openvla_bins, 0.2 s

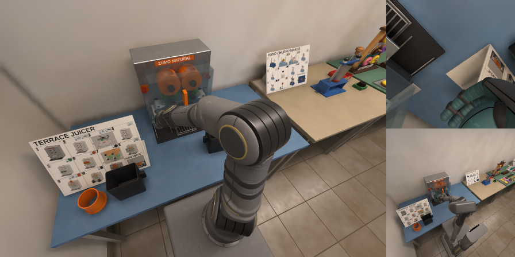R -171 -64 696, -50 -58 64, -24 81 54, 15, tips 13 27 103, 18 54 105, 3 56 105. Base. Camera 786, 0 -64 -77

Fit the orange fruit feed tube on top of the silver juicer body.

106 142 122 103 127 161 61 127 117 132 129 134 130 128 131 129 128 128 128
